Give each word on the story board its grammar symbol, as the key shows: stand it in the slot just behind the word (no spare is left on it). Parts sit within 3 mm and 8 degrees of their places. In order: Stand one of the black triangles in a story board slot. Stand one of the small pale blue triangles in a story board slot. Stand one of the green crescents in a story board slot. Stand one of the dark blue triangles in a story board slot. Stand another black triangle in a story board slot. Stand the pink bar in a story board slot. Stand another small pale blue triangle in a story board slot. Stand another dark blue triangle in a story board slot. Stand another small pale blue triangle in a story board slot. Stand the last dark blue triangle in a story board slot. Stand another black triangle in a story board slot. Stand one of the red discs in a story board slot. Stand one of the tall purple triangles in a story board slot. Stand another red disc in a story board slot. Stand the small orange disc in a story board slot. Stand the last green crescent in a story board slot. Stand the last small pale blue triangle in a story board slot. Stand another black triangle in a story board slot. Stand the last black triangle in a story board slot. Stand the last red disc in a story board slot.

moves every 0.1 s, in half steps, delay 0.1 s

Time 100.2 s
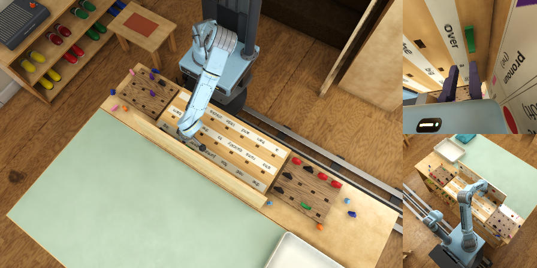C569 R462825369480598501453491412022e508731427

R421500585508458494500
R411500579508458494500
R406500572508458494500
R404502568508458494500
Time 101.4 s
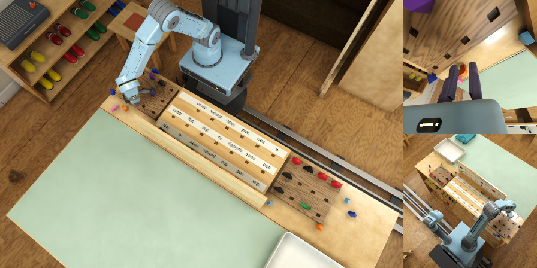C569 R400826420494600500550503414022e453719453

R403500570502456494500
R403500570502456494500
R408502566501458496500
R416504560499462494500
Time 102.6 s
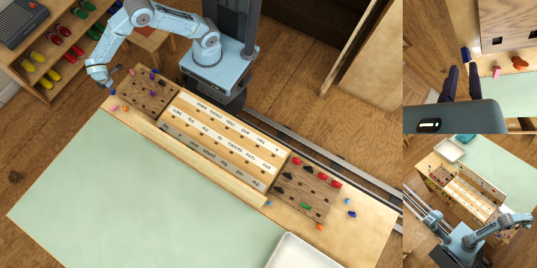C569 R371830441500600500587500450022e429728466

R505536504500474500500
R502540501
R500532500500498500500
R496516502500500500478
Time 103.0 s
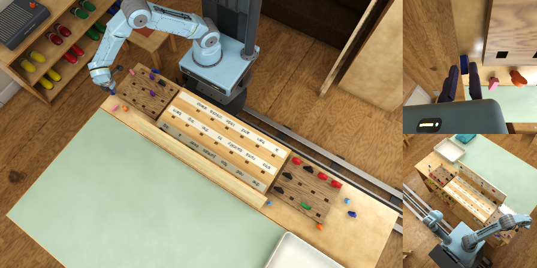C569 R371837442500600501592500460022e426730466

R496506502
hold
hold
hold
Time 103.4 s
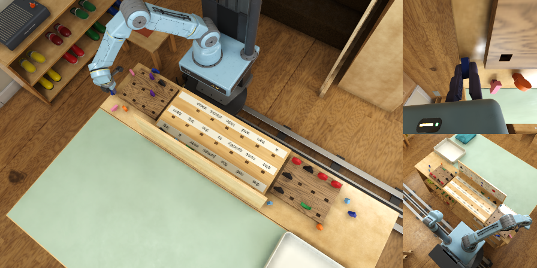C569 R371838442500600500592500460012e425731466

hold
R503496500
R505474497
R515452492500504500500
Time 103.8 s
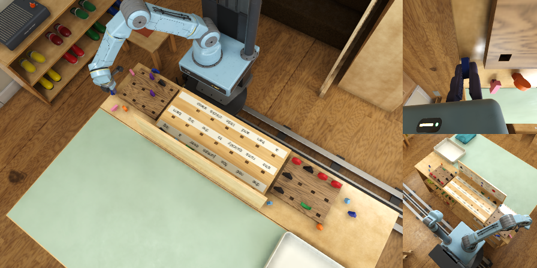C569 R371838442500600501592500460011e425731466

R546454476500524500500
R579470459500544500500
R598484449500554500500
R606492445500558500500
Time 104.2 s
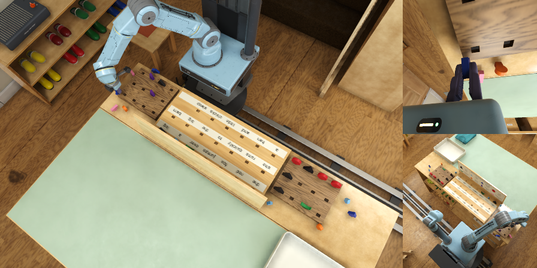C569 R386829434500600500577500437011e439722462

R608496442500558500500
R607496444500558500500
R605496447501556498500
R606496445501558498500
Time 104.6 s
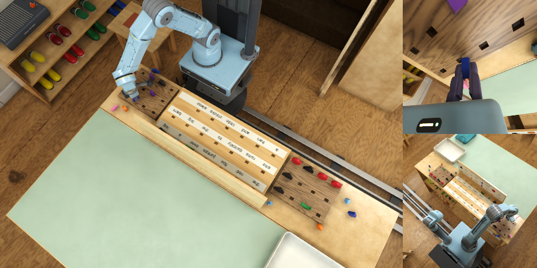C569 R409828422500600500543500410011e455717454

R607496444500558500500
R606496445500558500500
R606496445500558500500
R606494445500558500500
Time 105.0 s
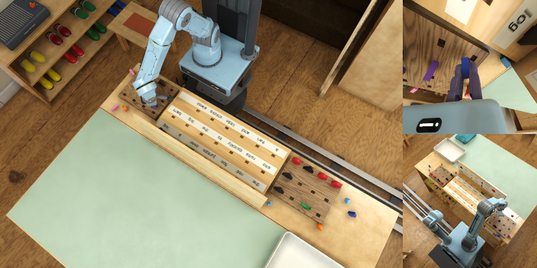C569 R432827409500600500501500400011e472715448

R606494445500556500500
R607496444500556500500
R603498445498556499500
R594500450498552499500
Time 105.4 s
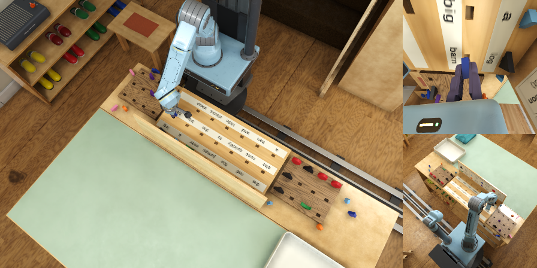C569 R453826399500600500464500407011e484716444

R568510466500538500500
R538522480500520500500
R512518492498508499500
hold
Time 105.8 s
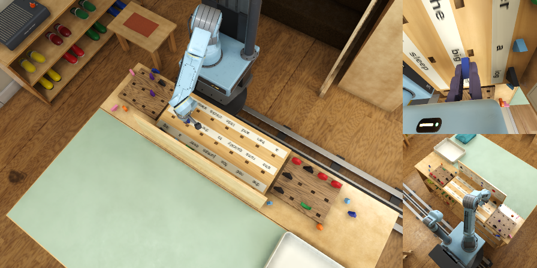C569 R465829392500600500443500418011e495718440

R502500501
hold
R500500500
R497504497
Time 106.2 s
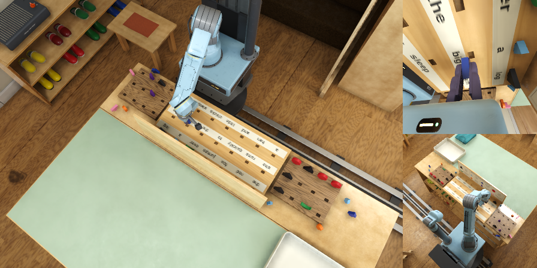C569 R465829392500600500443500418011e495719440

R497508495
R498508493
R497508495503500500500
R497510495
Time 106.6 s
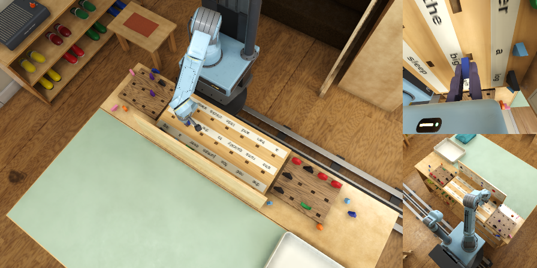C569 R465831391500600500443500418011e494720438

R497510497500500500500
R498510499
R500510500
R500512500
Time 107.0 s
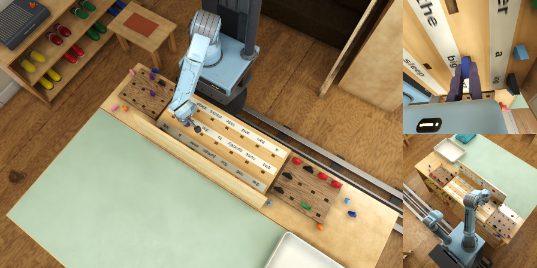C569 R464833390500600500443501418011e494721436

R500510500
R500512500
R502512501
R502512501
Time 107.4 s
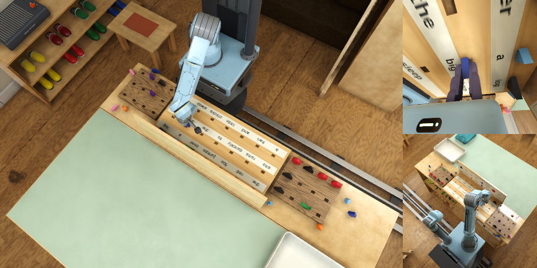C569 R464835390500600500443501418011e494722435

R500508500
hold
hold
R500502500500500500511
hold
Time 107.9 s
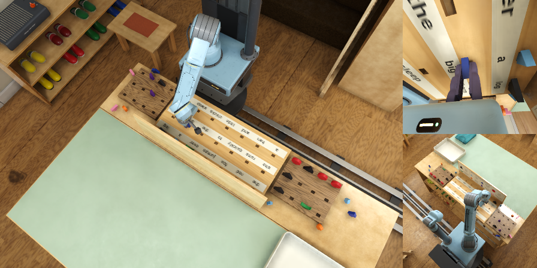C569 R464836390500600500443500418011e493723434

hold
hold
hold
R500498500
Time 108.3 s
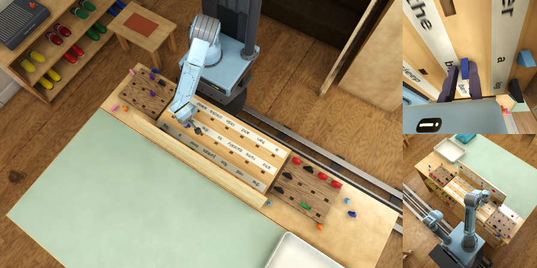C569 R464837390500600500443500418022e493723434

R498488499
R498462499
R494442508
R480440536
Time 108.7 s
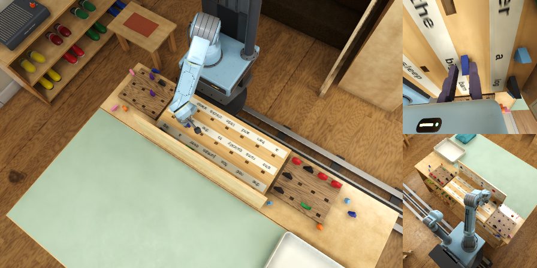C569 R464831390500600500443500418022e494719438

R460454566
R447474591
R440490603
R437496609
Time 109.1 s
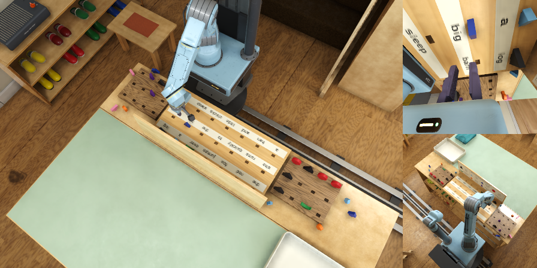C569 R457823403501600500443500418022e490713448

R436496611
R437494609
R436494611
R437496609
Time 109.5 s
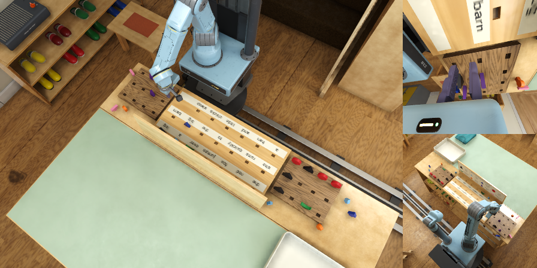C569 R443822427501600500443500418022e482708461

R443500596
R460514566
R478522536
R491516514
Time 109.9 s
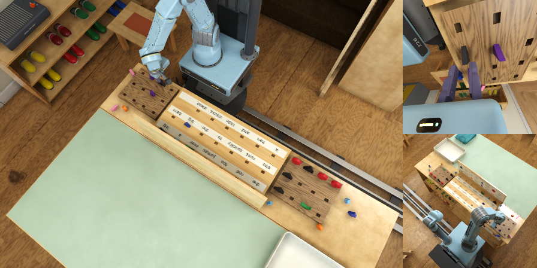C569 R431823448501600500443500418022e474706467

hold
R500500500
hold
R500506500
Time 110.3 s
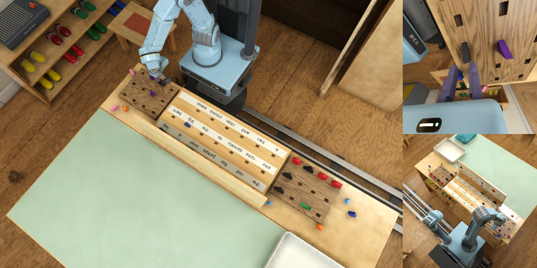C569 R431824449500600500443500418022e474706467

R500520500
R500532500
R500536500
R500534500
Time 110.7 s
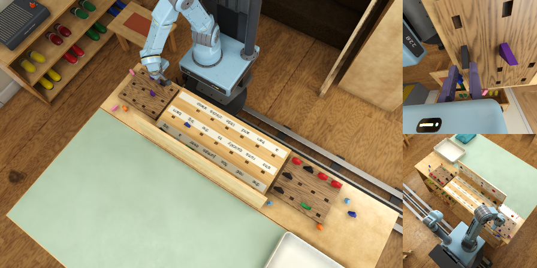C569 R431830449500600500443500418022e470709462

R502524501
R503510503
hold
hold
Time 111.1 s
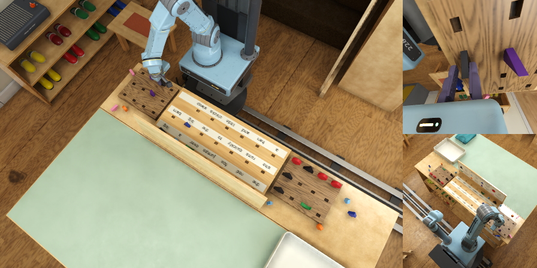C569 R431834449500600500443500418022e467710460

R500500500500500500478
hold
hold
hold
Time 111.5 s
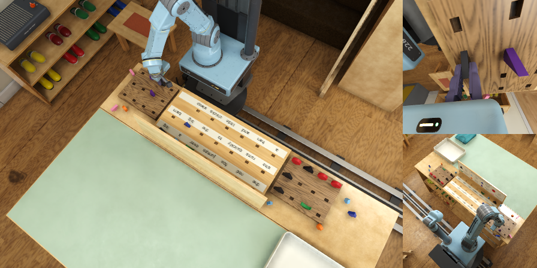C569 R431834449500600500443500418012e467710460

hold
hold
hold
R501484498
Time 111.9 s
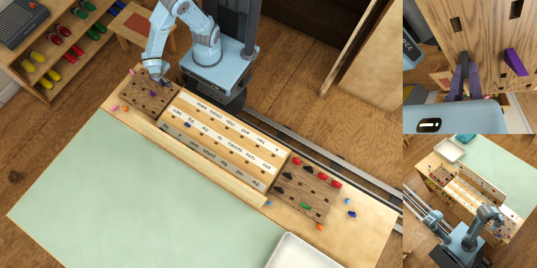C569 R431834449500600500443500418011e467710460

R501460496
R512454471
R524464437
R535480412
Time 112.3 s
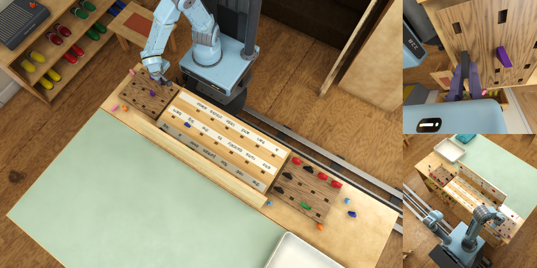C569 R434825442500600500443500418011e476707463

R538490401
R539496397
R540496396
R539496397
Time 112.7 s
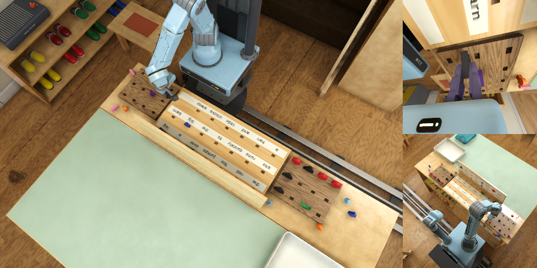C569 R442824420500600501443501418011e482710454

R537496403
R529506428
R516520459
R505520481
